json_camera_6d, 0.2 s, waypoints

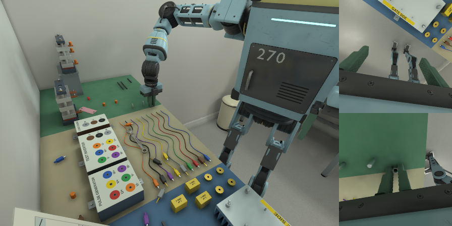R -100 -47 976, -4 82 56, 81 -31 50, 12. L 360 73 383, -4 82 56, -77 -38 50, 110. Base. Camera 529, 4 -82 -56
{"right": {"position": [-0.100, -0.047, 0.976], "rotation": [-0.589, -0.475, 0.654, 0.807, -0.307, 0.504], "gripper": 0.012}, "left": {"position": [0.360, 0.073, 0.383], "rotation": [-0.632, 0.416, -0.654, -0.774, -0.384, 0.503], "gripper": 0.110}, "base": [0.000, 0.000, 0.000]}

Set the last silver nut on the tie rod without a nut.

{"right": {"position": [-0.103, -0.063, 0.962], "rotation": [-0.617, -0.464, 0.636, 0.786, -0.323, 0.527], "gripper": 0.000}, "left": {"position": [0.360, 0.073, 0.383], "rotation": [-0.632, 0.416, -0.654, -0.774, -0.384, 0.503], "gripper": 0.110}, "base": [0.000, 0.000, 0.000]}
